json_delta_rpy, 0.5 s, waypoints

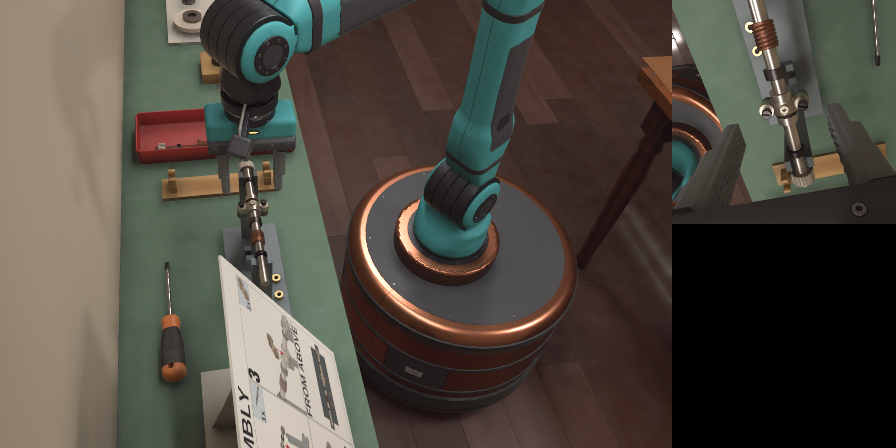R 616 216 1043, 1 2 -100, 98 -19 0, 60. Camera 783 827 1684, -29 -59 -75, -93 36 8

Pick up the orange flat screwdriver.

{"arm": {"position": {"x": 69.5, "y": 50.4, "z": -19.4}, "rotation": {"roll": 8.6, "pitch": -1.4, "yaw": 1.6}, "grip": 0.43}}
